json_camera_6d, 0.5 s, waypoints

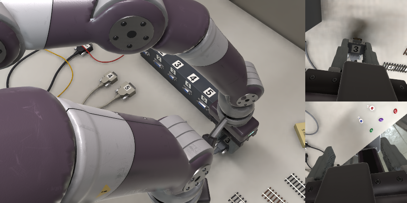R 33 181 534, 5 57 82, 7 82 -57, 94. L 172 90 779, 8 54 84, 61 63 -47, 32. Camera 1524, -5 -57 -82
{"right": {"position": [0.033, 0.181, 0.534], "rotation": [0.996, -0.086, 0.002, 0.071, 0.818, -0.571], "gripper": 0.094}, "left": {"position": [0.172, 0.090, 0.779], "rotation": [0.785, -0.553, 0.281, 0.614, 0.634, -0.470], "gripper": 0.032}}

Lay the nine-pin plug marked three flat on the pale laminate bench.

{"right": {"position": [0.032, 0.182, 0.534], "rotation": [0.996, -0.086, 0.001, 0.072, 0.819, -0.570], "gripper": 0.094}, "left": {"position": [0.171, 0.096, 0.787], "rotation": [0.787, -0.542, 0.296, 0.614, 0.638, -0.465], "gripper": 0.022}}
